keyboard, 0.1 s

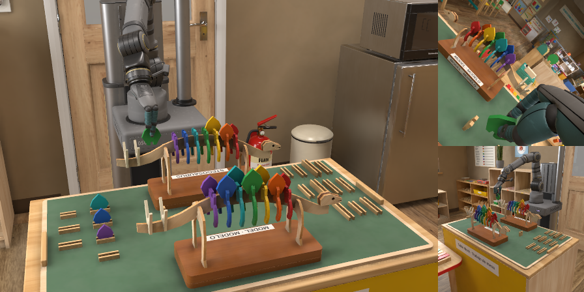R -163 412 1068, 0 100 -1, 32 -1 -95, 0, tips 13 32 105, 13 46 106, 5 37 57. Base. Camera 653, 0 39 92, 100 0 0

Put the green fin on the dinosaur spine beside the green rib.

> d19 r3 w15
